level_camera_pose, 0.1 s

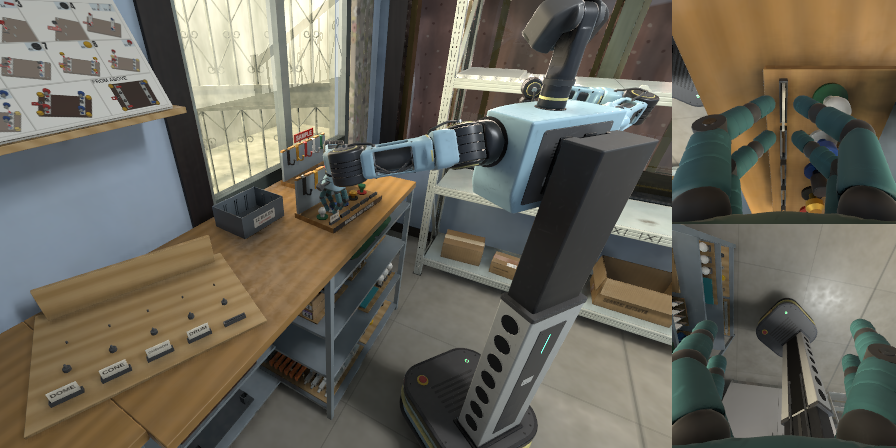R 684 405 1221, 0 100 0, 94 0 -34, 112, tips 19 -66 131, 19 66 131, -19 66 131, -19 -66 131. L -6 584 1084, 0 100 1, -79 0 61, 15, tips 19 16 131, 19 -15 131, -19 -15 131, -19 15 131. Base. Camera 676, 0 52 86, 100 0 0
R671601555500600500594500466112t500500500i500500500m500500500r500500500 L499646521500600501421500561015t500500500i500500500m500500500r500500500 B500500500

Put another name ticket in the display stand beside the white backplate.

L491640516500600499437501578015
